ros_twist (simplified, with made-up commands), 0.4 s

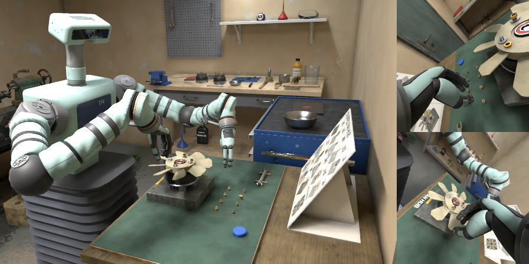R 431 -121 206, 1 0 -100, 20 98 0, 16, tips 12 25 105, 20 54 106, 5 54 105. L 574 71 119, -1 0 -100, -46 89 0, 19, tips 13 -24 104, 20 -55 105, 6 -55 105. Base. Camera 885 -912 583, -37 87 -32, 93 37 -4

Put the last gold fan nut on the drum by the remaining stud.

right_twist: {linear: {x: -0.001, y: -0.110, z: -0.029}, angular: {x: 0.02, y: -0.01, z: -0.33}}
right_gripper: {position: 0.016}
right_thumb: {thumb_x: 0.000, thumb_y: 0.000, thumb_z: 0.000}
right_index: {index_x: 0.000, index_y: 0.000, index_z: 0.000}
right_middle: {middle_x: 0.000, middle_y: 0.000, middle_z: 0.000}
left_twist: {linear: {x: 0.138, y: -0.102, z: -0.115}, angular: {x: 0.01, y: 0.00, z: -0.46}}
left_gripper: {position: 0.019}
left_thumb: {thumb_x: 0.000, thumb_y: 0.000, thumb_z: 0.000}
left_index: {index_x: 0.000, index_y: 0.000, index_z: 0.000}
left_middle: {middle_x: 0.000, middle_y: 0.000, middle_z: 0.000}
cmd_vel: {linear: {x: 0.000, y: 0.000}, angular: {z: 0.000}}
